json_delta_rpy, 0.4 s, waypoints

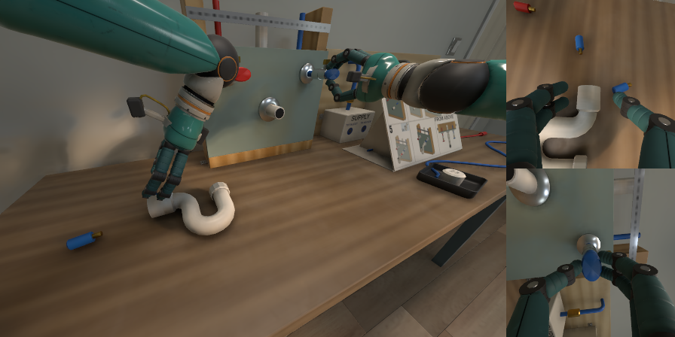R 624 -341 259, 98 18 6, -5 -4 100, 17, tips 0 -18 144, 12 17 147, -12 17 146. L 503 93 86, -4 57 -82, 98 18 8, 59, tips 0 39 145, 12 -38 147, -12 -37 146. Base. Head -14 30. Camera 193 -22 266, 84 -21 -50, -24 -97 0

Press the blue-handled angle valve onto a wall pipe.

{"right": {"position": {"x": 7.6, "y": 1.0, "z": 0.0}, "rotation": {"roll": 0.0, "pitch": 0.1, "yaw": -0.1}, "grip": 0.02, "thumb": {"thumb_x": 0.0, "thumb_y": 24.0, "thumb_z": -12.0}, "index": {"index_x": 0.0, "index_y": -22.0, "index_z": -9.0}, "middle": {"middle_x": 0.0, "middle_y": -19.9, "middle_z": -8.0}}, "left": {"position": {"x": 2.4, "y": 0.2, "z": -6.6}, "rotation": {"roll": 0.0, "pitch": 0.2, "yaw": 0.0}, "thumb": {"thumb_x": 0.0, "thumb_y": 0.7, "thumb_z": 0.5}, "index": {"index_x": 0.0, "index_y": 0.1, "index_z": 0.1}, "middle": {"middle_x": 0.0, "middle_y": -0.2, "middle_z": -0.2}}, "base": {"forward": 0.1, "left": 0.0, "turn_left": 0.1}}
